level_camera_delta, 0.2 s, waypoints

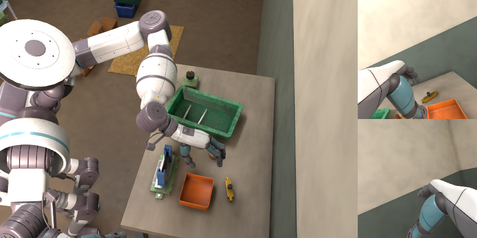R -118 794 221, 83 53 17, 40 -35 -85, 119, tips 21 -14 152, 30 130 154, 6 130 155. L 94 968 593, 35 92 -20, -93 36 6, 78, tips 22 -10 153, 34 -108 155, 9 -109 154. Base. Camera 1122, 0 78 63, 100 0 0

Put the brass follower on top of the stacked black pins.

R500500500 L548508490496495507482t500491500i500511500m500511500 B500500500
